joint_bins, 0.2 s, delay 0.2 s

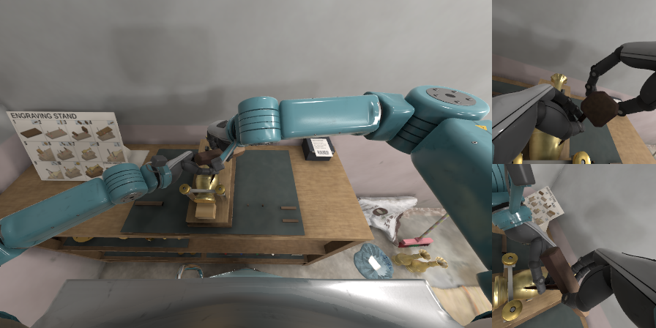R joints 89 17 -90 114 45 -70 67, 425 69 292, 11 8 -99, 79 60 14, 29, tips 13 25 124, 25 67 125, 7 69 125. L joints 27 58 -49 130 34 -37 106, 409 97 238, 4 -88 -48, -96 -16 21, 4, tips 16 -36 125, 23 -56 126, 6 -54 124. Torso joints 413. Base. Head 0 52. Camera 112 1 642, 61 0 -79, 0 -100 0

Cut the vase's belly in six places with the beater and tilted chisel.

135 118 129 120 136 119 124 37 128 128 128 128 128 128 128 128 128 127 132 130 131 132 133 129 0 128 128 128 128 128 128 128 128 128 128 128 128 128 128 128
